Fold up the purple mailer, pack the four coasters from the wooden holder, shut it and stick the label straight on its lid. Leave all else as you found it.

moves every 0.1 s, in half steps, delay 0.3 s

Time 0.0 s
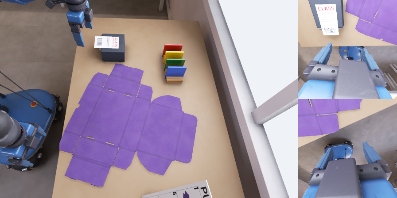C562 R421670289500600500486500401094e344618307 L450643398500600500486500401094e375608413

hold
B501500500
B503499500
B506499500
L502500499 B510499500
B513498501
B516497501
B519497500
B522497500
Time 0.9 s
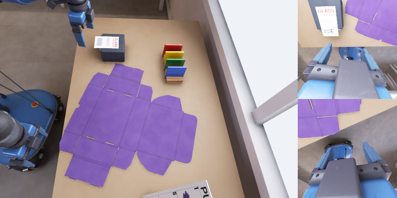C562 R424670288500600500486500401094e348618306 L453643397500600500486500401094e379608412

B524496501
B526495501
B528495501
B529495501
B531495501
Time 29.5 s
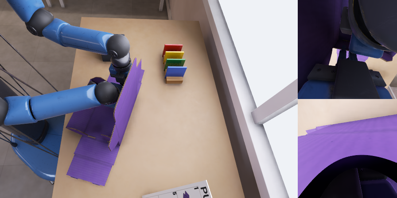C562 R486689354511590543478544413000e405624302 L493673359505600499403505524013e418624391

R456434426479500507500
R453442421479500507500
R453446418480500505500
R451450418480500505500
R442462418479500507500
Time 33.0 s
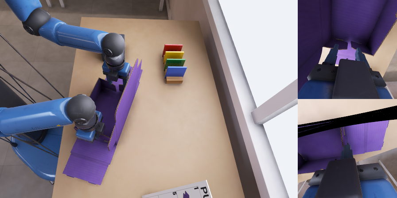C562 R469674304500600499476499403000e391627295 L485673361502600500403502524055e413625393

R505506504
R511506528
R517500550
R514480536
R509458504501500502540
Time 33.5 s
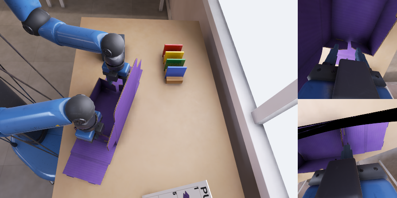C562 R469674305500600500476500403000e392627295 L485673361502600500403502524055e413625393

R495468459501500502540
R483490422500502500540
R479502406500502500540
R479506406499500503540
R480512408499500503528
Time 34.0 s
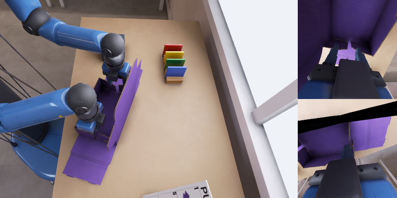C562 R469668307500600500476500403000e393626295 L485673361502600500403502524055e413625393

R481520407
R482530409498502501500
R484538412
R485544414
R486548416
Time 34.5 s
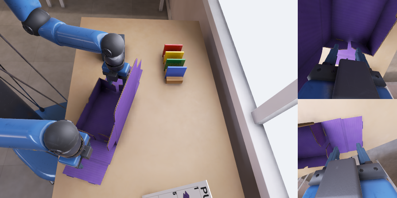C562 R461671278500600500475500403056e385627293 L485673361502600500403502524055e413625393

R491558432
R495562452
R499542475
hold
hold
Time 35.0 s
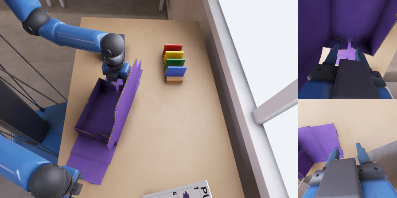C562 R456684258500600500475500403056e385627292 L485673361502600500403502524055e413625393

hold
hold
hold
R509504499
R512506500
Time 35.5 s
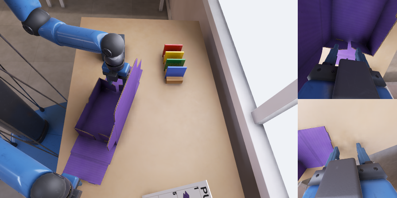C562 R455687256500600500475500403056e385627292 L485673361502600500403502524055e413625393

hold
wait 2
R507514500500502500500
R508524502
R510518510501502502500
R513506515
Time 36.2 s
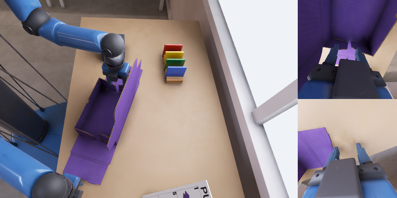C562 R456688256500600499474499403056e386627292 L485673361502600500403502524055e413625393

R509502511
R507502505502500499500
R508494502511500496500
R508484507522500494500
R509480511530500492500
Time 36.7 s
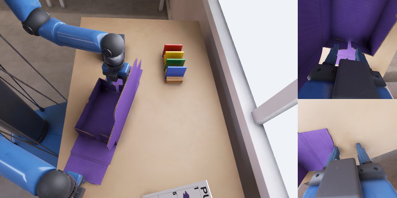C562 R457690258500600500473500404056e386627292 L485673361502600500403502524055e413625393

R512480516534500492500
R515478526536500491500
R518478536534500492500
R522496554533500493500
R527512572528500493500
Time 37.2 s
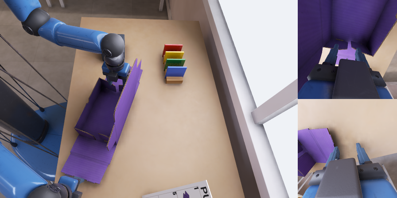C562 R457686259506598521474522406055e388627290 L485673361502600500403502524055e413625393

R528500574516500496500
R525476568505502497500
R524466567499504494500
R527466567496506489500
R528472569497508486500
